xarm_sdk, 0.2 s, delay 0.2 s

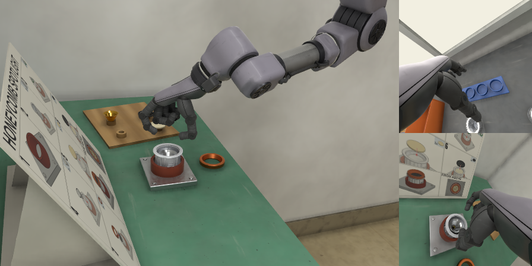R 307 -387 86, 8 1 -100, 61 -79 4, 29, tips 15 16 108, 24 76 109, 5 44 74, -11 40 66, -27 38 59. L 593 426 256, 0 0 -100, -100 0 0, 96, tips 15 12 123, 26 -105 124, 5 -106 125, -16 -106 122, -40 -102 103. Base. Camera 656 225 437, -52 -74 -43, -83 55 6
right.set_servo_cartesian([307.0, -386.9, 85.9, 177.7, -4.0, 37.5])
right.set_gripper_position(256)
right.move_thumb(15.3, 16.3, 108.2)
right.move_index(23.6, 76.4, 109.4)
right.move_middle(5.0, 43.9, 73.7)
right.move_ring(-11.3, 40.1, 66.1)
right.move_little(-27.1, 37.7, 59.3)
left.set_servo_cartesian([592.8, 425.6, 256.1, -180.0, 0.0, -90.0])
left.set_gripper_position(850)
left.move_thumb(15.0, 12.0, 123.1)
left.move_index(25.9, -105.4, 124.4)
left.move_middle(5.0, -106.2, 125.3)
left.move_ring(-16.1, -106.3, 121.7)
left.move_little(-39.7, -102.0, 103.2)
base.move(0.0, 0.0, 0.0)

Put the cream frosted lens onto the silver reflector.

right.set_servo_cartesian([277.8, -458.4, 73.8, 178.4, -2.4, 37.5])
right.set_gripper_position(255)
right.move_thumb(15.4, 16.2, 108.2)
right.move_index(23.3, 76.6, 109.4)
right.move_middle(5.0, 43.9, 73.8)
right.move_ring(-11.4, 39.7, 66.0)
right.move_little(-26.6, 37.8, 58.6)
left.set_servo_cartesian([592.6, 424.7, 255.7, -180.0, 0.0, -90.0])
base.move(0.0, 0.2, 0.0)
